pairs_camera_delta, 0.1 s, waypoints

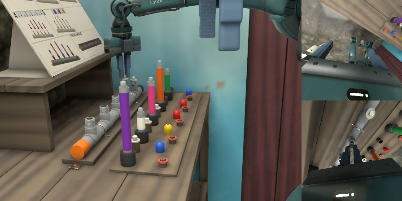R -86 -88 1102, 4 96 29, 87 -18 47, 11. L 79 -81 401, 4 96 29, -2 -29 96, 110. Base. Camera 365, -4 -96 -29

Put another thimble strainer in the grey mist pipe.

R: position x=+1 y=+15 z=+5 rotation rx=-0.1 ry=-0.4 rz=+0.2 grip=-2 | L: position x=+0 y=+0 z=+1 | base forward=+0 left=+0 turn_left=+0.0
